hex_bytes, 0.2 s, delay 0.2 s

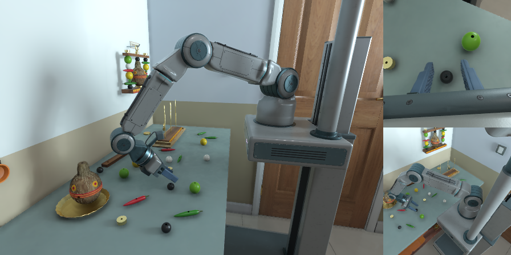R -71 374 652, 63 71 31, 44 0 -90, 44. Base. Camera 434, 0 28 96, 100 -1 0

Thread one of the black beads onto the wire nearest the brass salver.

7217D28AC800800800989800800800
